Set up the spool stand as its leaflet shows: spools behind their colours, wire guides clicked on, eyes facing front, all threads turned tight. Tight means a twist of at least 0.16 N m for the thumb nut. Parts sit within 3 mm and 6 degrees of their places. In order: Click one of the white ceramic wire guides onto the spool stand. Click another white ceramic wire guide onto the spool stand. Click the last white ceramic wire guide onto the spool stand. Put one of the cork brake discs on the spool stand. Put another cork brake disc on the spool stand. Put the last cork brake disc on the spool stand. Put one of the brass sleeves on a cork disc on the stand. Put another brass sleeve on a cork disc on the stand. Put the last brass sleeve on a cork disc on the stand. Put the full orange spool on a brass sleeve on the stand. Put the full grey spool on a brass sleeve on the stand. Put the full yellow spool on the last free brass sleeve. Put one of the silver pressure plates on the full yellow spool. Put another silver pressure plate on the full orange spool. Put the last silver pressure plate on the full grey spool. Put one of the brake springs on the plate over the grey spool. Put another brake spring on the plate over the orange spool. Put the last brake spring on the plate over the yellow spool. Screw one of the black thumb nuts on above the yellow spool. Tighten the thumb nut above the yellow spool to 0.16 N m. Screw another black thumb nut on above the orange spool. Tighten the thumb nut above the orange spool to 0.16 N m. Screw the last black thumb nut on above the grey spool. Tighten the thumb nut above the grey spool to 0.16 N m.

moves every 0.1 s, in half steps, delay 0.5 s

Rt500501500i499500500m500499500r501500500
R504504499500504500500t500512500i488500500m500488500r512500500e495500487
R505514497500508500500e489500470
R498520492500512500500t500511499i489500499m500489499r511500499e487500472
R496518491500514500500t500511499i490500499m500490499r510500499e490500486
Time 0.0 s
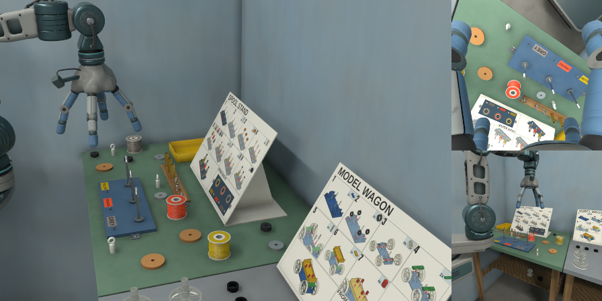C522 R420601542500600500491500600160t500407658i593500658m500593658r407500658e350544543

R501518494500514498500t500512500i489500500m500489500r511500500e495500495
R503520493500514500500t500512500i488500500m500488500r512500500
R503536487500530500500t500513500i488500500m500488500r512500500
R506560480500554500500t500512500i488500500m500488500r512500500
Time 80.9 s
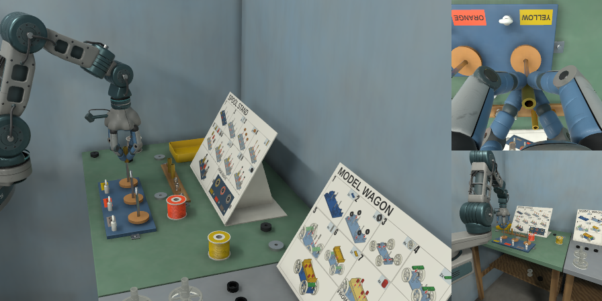C522 R419650613500600503547497588008t500487657i514500657m500515657r486500656e369548573

Ri482502490m502481489r516502491
Ri482502490m502481489r516502491
R500514500i482502490m502481489r516502491
R500534500i482502490m502481489r516502491
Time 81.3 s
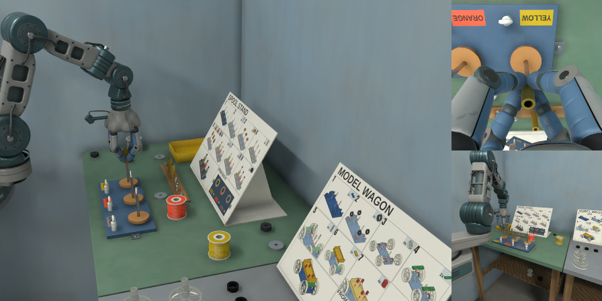C522 R419651613500600503547497588008t500487657i514500657m500515657r486500656e370548574

R500554500i482502490m502481489r516502491
R500562500i482502490m502481489r516502491
R500558498i482502490m502481489r516502491
R500544500i482502490m502481489r516502491
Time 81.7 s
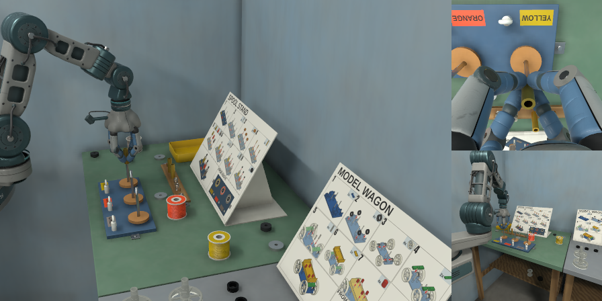C522 R419651613500600503547497588008t500487657i514500657m500515657r486500656e370548574

R500526500i482502490m502481489r516502491
Ri482502490m502481489r516502491
Ri482502490m502481489r516502491
Ri482502490m502481489r516502491
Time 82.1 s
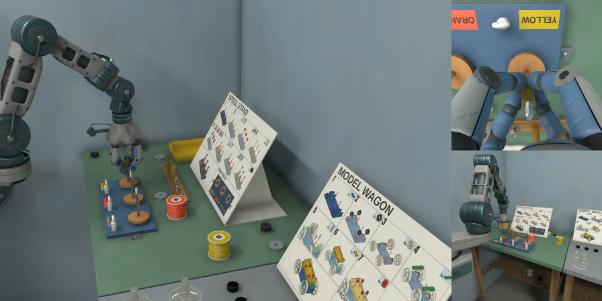C522 R419663613500600503547498588008t500487657i514500657m500515657r486500656e375551577

Rt500510495i484502491m502483491r514502493
Rt500505498i493501496m501492496r506501497
Rt500499500i501500500m500501500r499500500
Rt500497500i503500500m500503500r498500500
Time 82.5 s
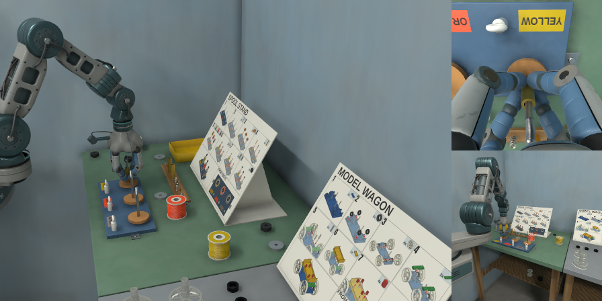C522 R419667613500600503547497588008t500487657i514500657m500515657r486500656e377553579

Rt500496500i504500500m500504500r496500500
Rt500488500i511500500m500510500r489500500
Rt500490500i509500500m500508500r489500500
Rr494500501
hold
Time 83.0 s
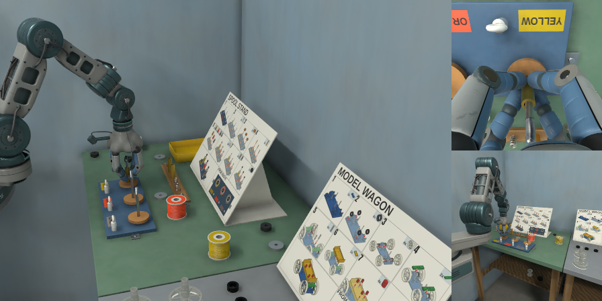C522 R419667613500600503547497588011t500486658i515500657m500516658r485500657e377553579

hold
hold
hold
hold
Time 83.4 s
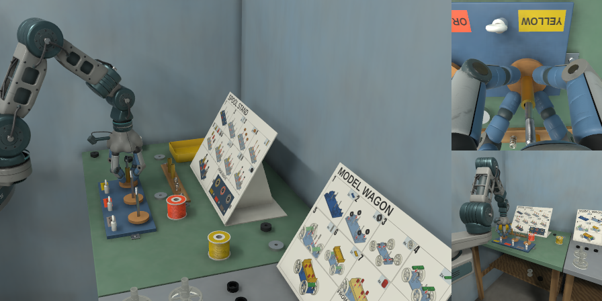C522 R419668613500600503547497588030t500475658i524500657m500525658r475500657e377553579

R500480500
R500450500
R500418498
R500394500
R505398505
R513418511
R535456533
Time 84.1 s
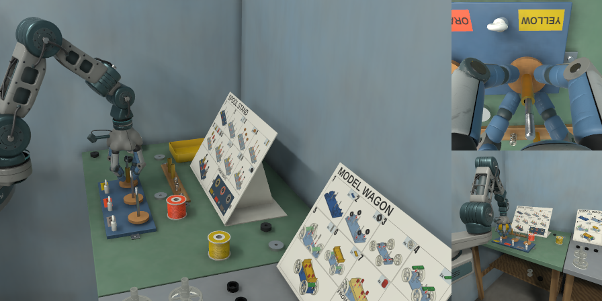C522 R419665613500600503547497588032t500474658i526500657m500526658r474500658e377552579

R558490556496500501500
R579516574
R587528582
R587534580498500500500
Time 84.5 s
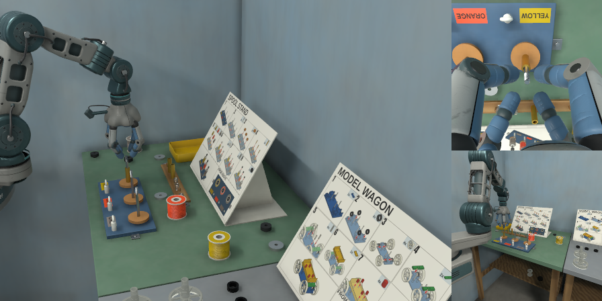C522 R420644614501600503547497588032t500474658i526500657m500526658r474500658e368548573

R585540581
R567544564
R545548541
R521534518501500496500
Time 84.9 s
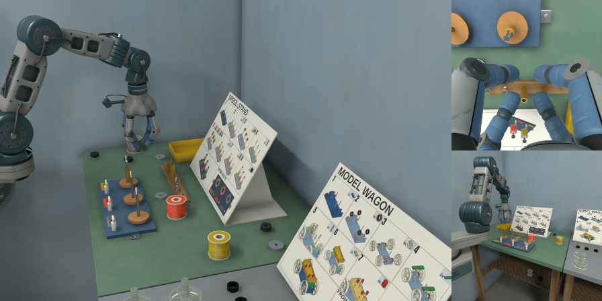C522 R433643626500600501547499588032t500474658i526500657m500526658r474500658e376552582

R508516506
hold
hold
R502522500500500500500
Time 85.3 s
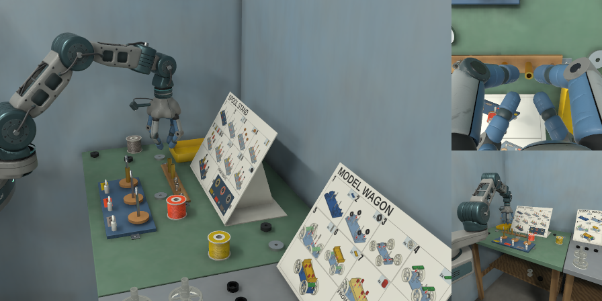C522 R448651640498600500547501588032t500474658i526500657m500526658r474500658e391566599

R500544498
R500562498
R500564498
R500558498
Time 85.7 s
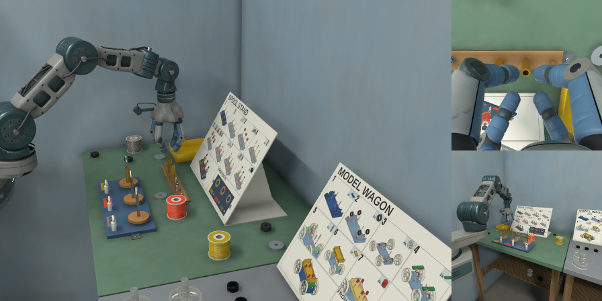C522 R450654642500600500547500588032t500474658i526500657m500526658r474500658e393569601

R500544498
R500522500
R500506500
R500500500
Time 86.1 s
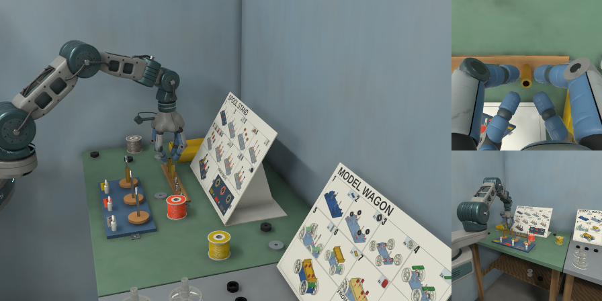C522 R450664641500600500547500588032t500474658i526500657m500526658r474500658e395572602

hold
Rt500506500i494500500m500494500r507500500
Rt500512500i488500500m500488500r513500500
Rt500512500i488500500m500487500
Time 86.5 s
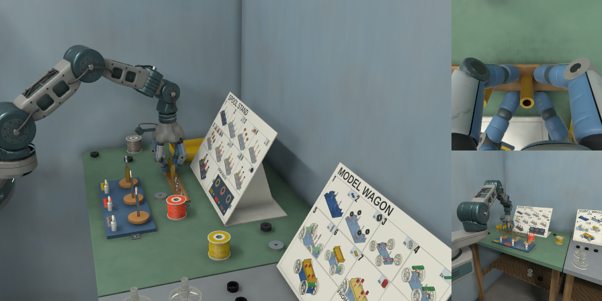C522 R450672641500600500547500588032t500474658i526500657m500526658r474500658e397575604

Rt500503499i496500499m500496498r505500498
Rt500506497i491500496m500491495r510500495
Rt500509495i486500492m500485492r515500492
R500494500t500511495i484500492m500484492r516500492
R500470500i484500491
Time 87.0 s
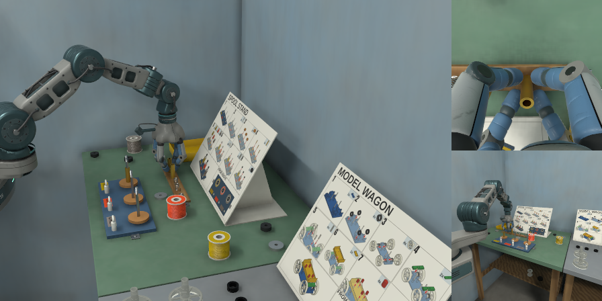C522 R450672641500600500547500588017t500483658i518500658m500518658r483500658e397575604

R499444496r515500492
R491424478t500510495i484500491m500484492r516500491
R481418453m500484491
R470428425i483500491m500483491r517500491
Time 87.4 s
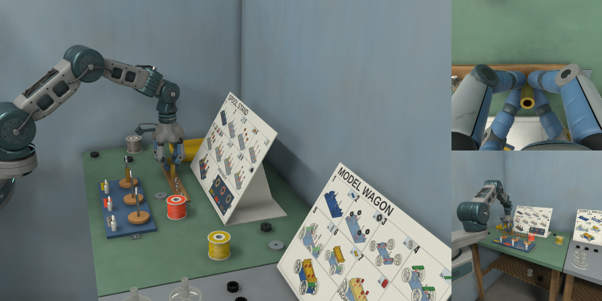C522 R450672641500600500547500588010t500486657i515500657m500515657r486500657e397575604

R461444404
R458456391
R455460387502500501500
R455462387e445458408
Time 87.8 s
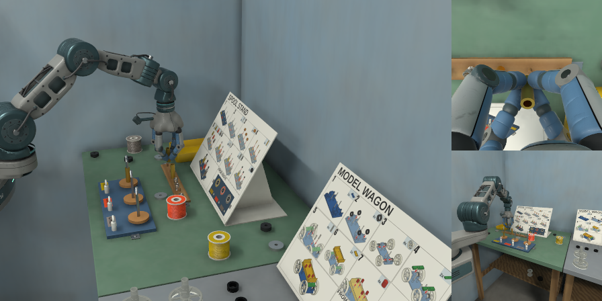C522 R449659638500600500547500588010t500486657i515500657m500515657r486500657e394570601

R455464389e444466412
R456468391
R458476399
R467494421
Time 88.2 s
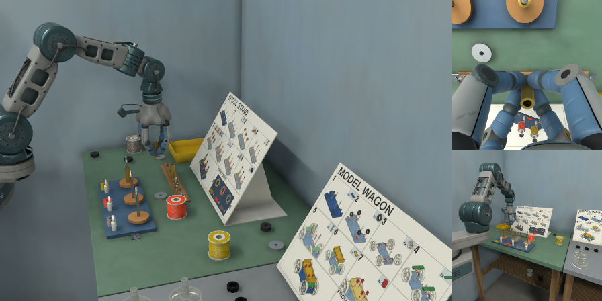C522 R441648618501600501547499588010t500486657i515500657m500515657r486500657e385557585

R480512451
R493514479
R499506494500500500500
hold
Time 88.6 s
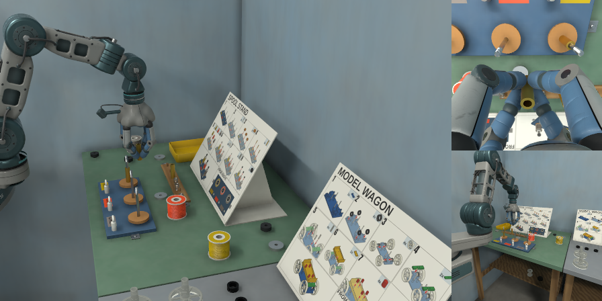C522 R432641595501600502547498588010t500486657i515500657m500515657r486500657e372549567

hold
R500502500
R500506498499500502500
R500508498
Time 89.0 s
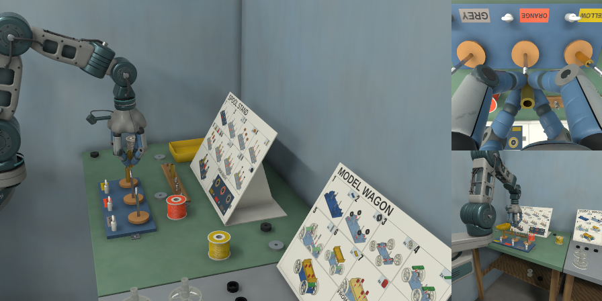C522 R428642586500600502547498588010t500486657i515500657m500515657r486500657e367547560

R502510500499500502500
R500512500
R500512500
R500512500
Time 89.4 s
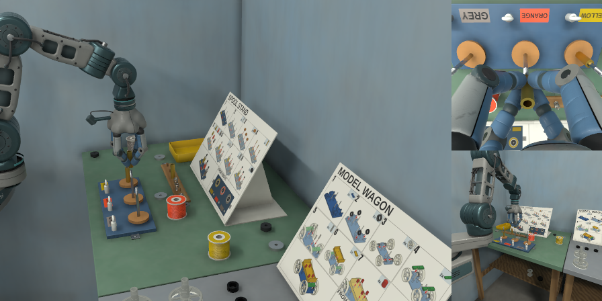C522 R428642586501600502547498588010t500486657i515500657m500515657r486500657e367547560

R500510500
R500510500
R500510500
R500512500
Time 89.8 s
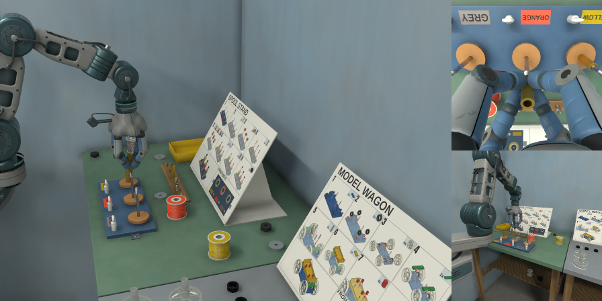C522 R428645586499600501547500588010t500486657i515500657m500515657r486500657e369547561

R500512500i482500490m501484491r516500491
R500512500
R500510500
R500510500
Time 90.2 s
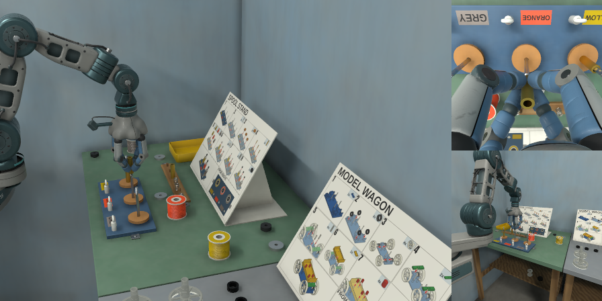C522 R428647586499600501547500588010t500486657i515500657m500515657r486500657e370548561

R500510500
hold
hold
hold
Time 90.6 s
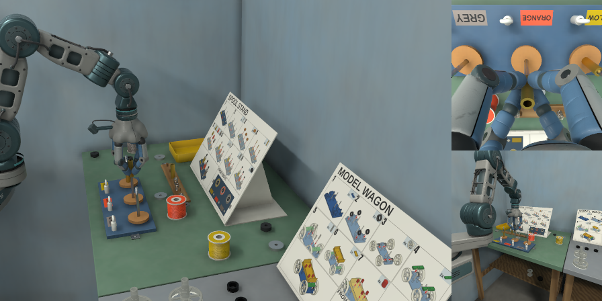C522 R428650586499600501547500588010t500486657i515500657m500515657r486500657e371548561

R500520500
R500542500
R500558500
R500562500
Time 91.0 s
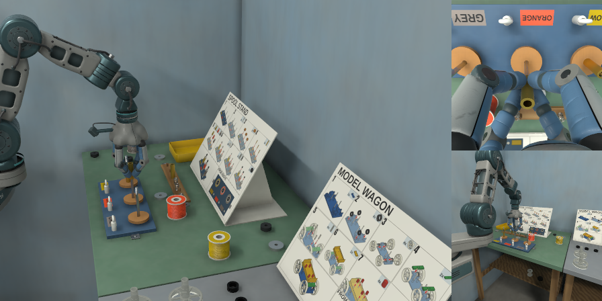C522 R428651586499600501547500588010t500486657i515500657m500515657r486500657e372548562

R500554500
R500538500
R500518500m501484492
Rm501484492
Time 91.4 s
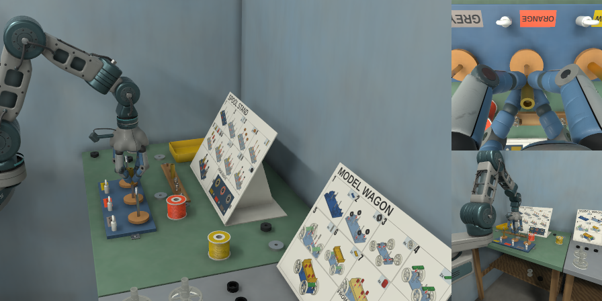C522 R428657586499600501547500588010t500486657i515500657m500515657r486500657e374549563

R500500500m501484491
Rm501484491
Rt500507496i486500492m501488493r512500493
Rt500503499i495500498m500496498r504500498
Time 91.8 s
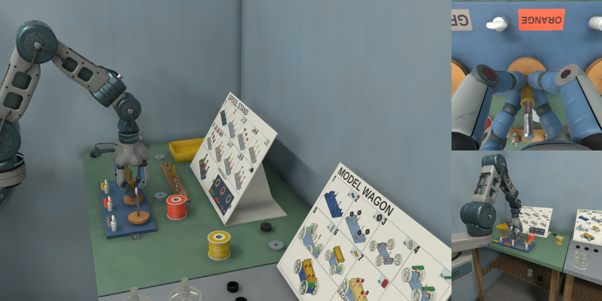C522 R428667586499600501547500588010t500486657i515500657m500515657r486500657e380553565

Rt500499500i501500500m500501500r499500500
Rt500497500i503500500m500503500r497500500
Rt500495500i505500500m500505500r495500500
Rt500490500i510500500m500510500r489500500
Ri508500500m500508500r491500500
Rt500495500i505500500m500505500
Ri501500500r498500500
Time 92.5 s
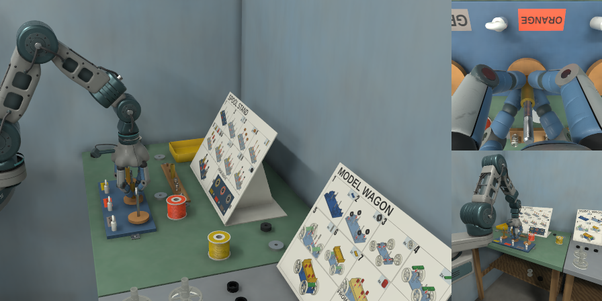C522 R428667586499600501547499588012t500485657i516500657m500516657r485500657e380553565

hold
R500494500
R500468500
R500434500
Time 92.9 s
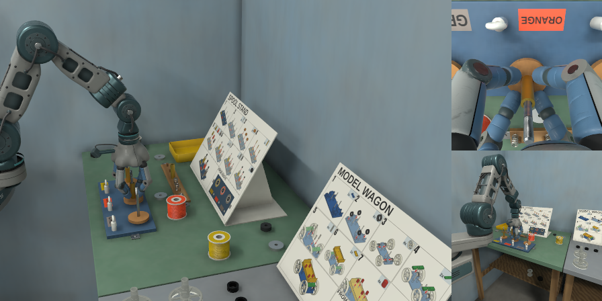C522 R428668586499600501547499588029t500476657i524500657m500524657r476500657e380553565

R500402500
R500386502
R508404517
R521436536
R543478568
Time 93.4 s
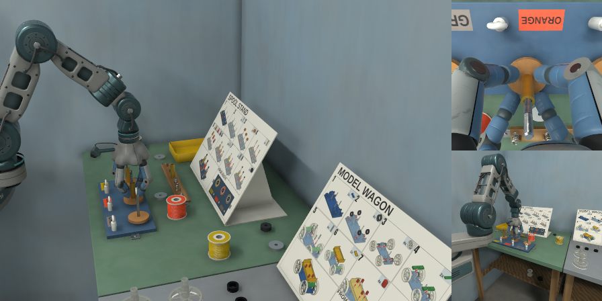C522 R428665586499600501547499588032t500475657i525500657m500526657r474500657e379552565

R557510595498500500500
R566528612
R566532616
R566534614500500498500
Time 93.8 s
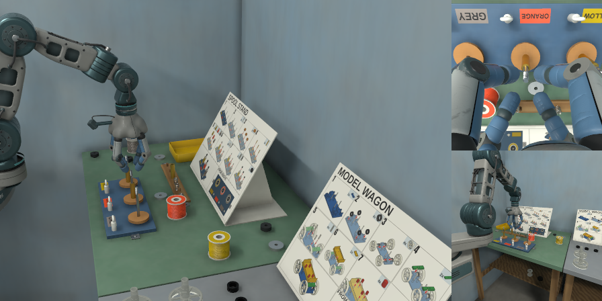C522 R428644587500600501547499588032t500475657i525500657m500526657r474500657e369547561

R563534608
R549540585
R531542554
R516528523
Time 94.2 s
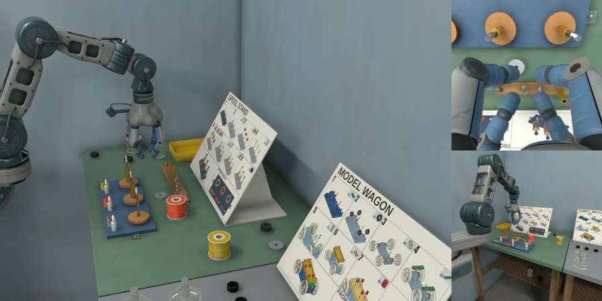C522 R439643605499600500546500589032t500475657i525500657m500526657r474500657e380552574

R506510507
hold
hold
R500522500
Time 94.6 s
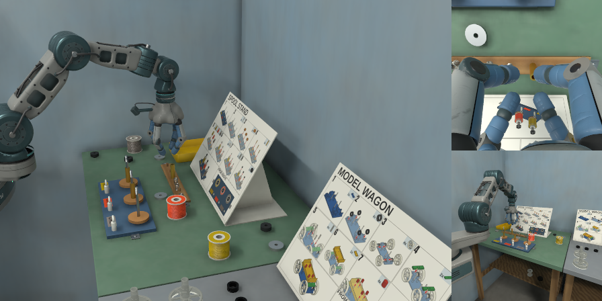C522 R452651627498600499546501589032t500475657i525500657m500526657r474500657e393565592

R500546498
R500562498
R500564498
R500558500
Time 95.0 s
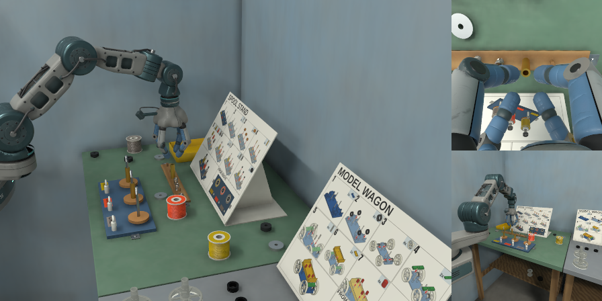C522 R454654630499600500546500589032t500475657i525500657m500526657r474500657e395568594

R500544500
R500524500
hold
hold
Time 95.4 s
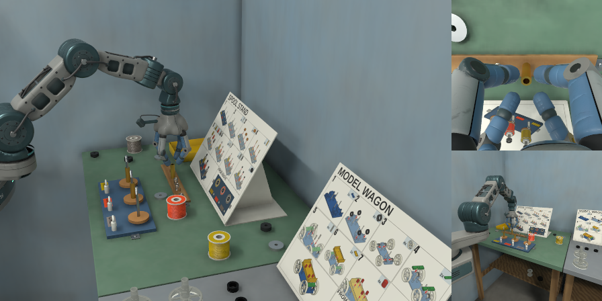C522 R454662630499600500546500589032t500475657i525500657m500526657r474500657e397570595

hold
Rt500511500i489500500m500489500r512500500
hold
Rt500511500i489500500m500488500r511500500
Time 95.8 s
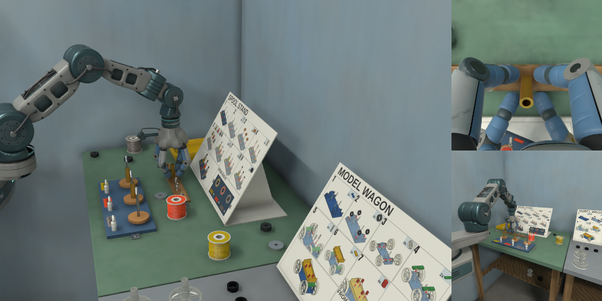C522 R454672630499600500546500589032t500475657i525500657m500526657r474500657e399574596

Rt500503499i495500498m500495498r505500498
Rt500505497i491500495m500491495r510500495
Rt500509494i485500491m500485491r515500491
R500484500m500486492
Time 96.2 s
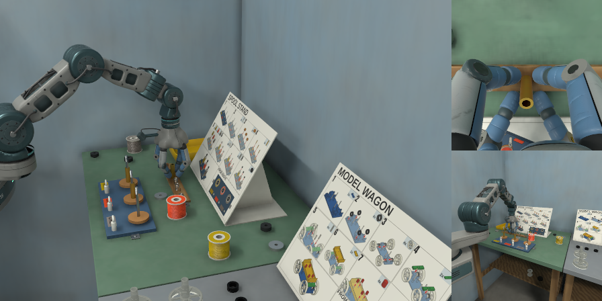C522 R454672630500600500546500589022t500480657i520500658m500521658r480500658e399574596

R500458500
R497438486m500486492r514500492
R491432463r515500492
R484438432500500500500t500509495i485500491m500485491r516500491
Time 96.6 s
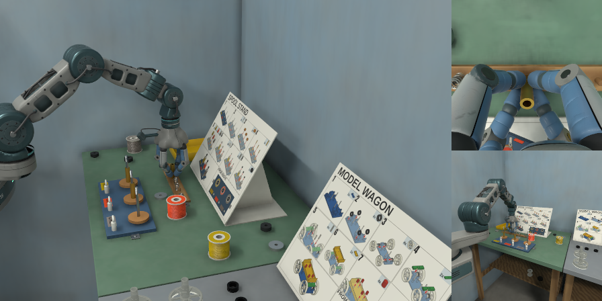C522 R454672630500600500546500589011t500485657i515500657m500515657r485500657e399574596

R478448407i484500491m500484491
R474456391e462454417
R473462385500500500500
R470464384
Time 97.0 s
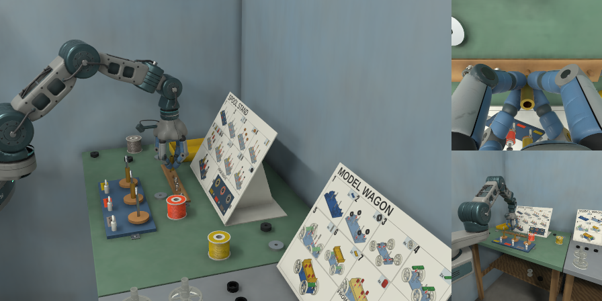C522 R453663628500600500546500589010t500486656i514500657m500515657r486500657e397570595

R471464386500500502500
R471464386
R472466383500500502500
R473468385
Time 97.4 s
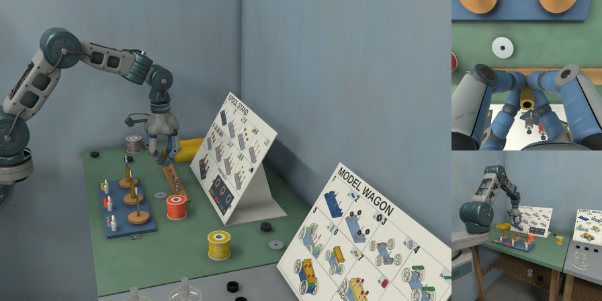C522 R448652608501600501546499589010t500486656i514500656m500515656r486500657e389559581

R473474387500500500500
R477488405
R482506432
R491514463
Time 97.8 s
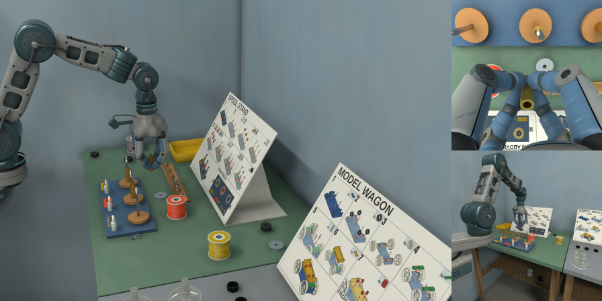C522 R442644583501600501546498589010t500486656i514500656m500515656r486500657e380552564

hold
hold
hold
R500500500
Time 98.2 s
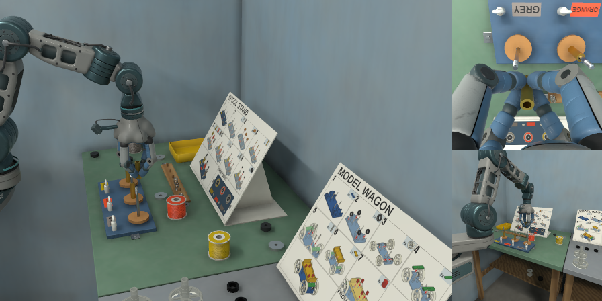C522 R437640562501600502546498589010t500486656i514500656m500515656r486500657e371548552

R500504498
R498510499
R498512500
R500510500
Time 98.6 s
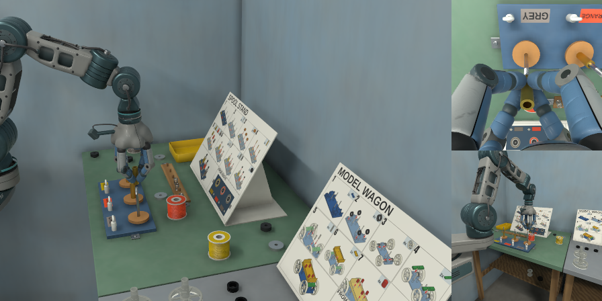C522 R436642559501600502546498589010t500486656i514500656m500515656r486500657e370548550

R500510500
R500512500
R500512500
R500512500
